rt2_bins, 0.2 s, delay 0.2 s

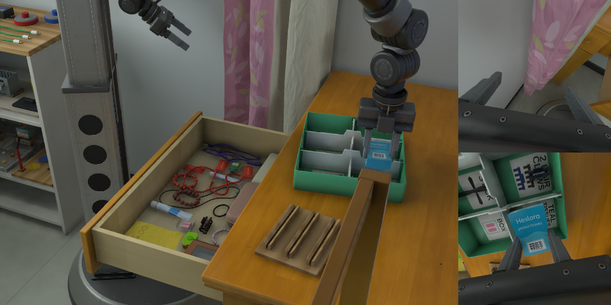R 544 -377 859, -1 0 -100, 96 -29 -1, 42. L 130 363 839, 77 -4 -64, -6 -100 -2, 110. Base. Camera 149 -1378 1526, 6 84 -54, 100 -7 0

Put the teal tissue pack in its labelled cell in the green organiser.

0 128 128 128 128 128 128 158 128 128 128 128 128 128 0 128 128 128
